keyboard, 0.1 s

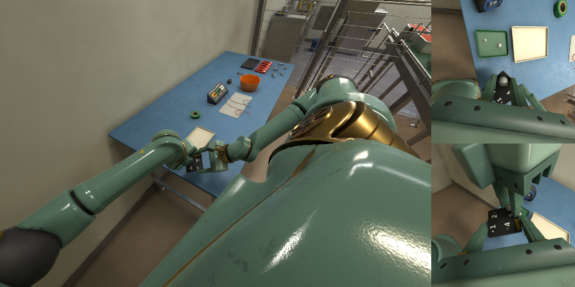R -69 500 311, -80 59 13, -15 -41 90, 70. L -115 492 324, 7 90 42, 74 -33 59, 28. Camera 605, 0 78 63, 100 0 0

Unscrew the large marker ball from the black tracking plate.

R> x10 L> a1 s1 i1 e11 j5
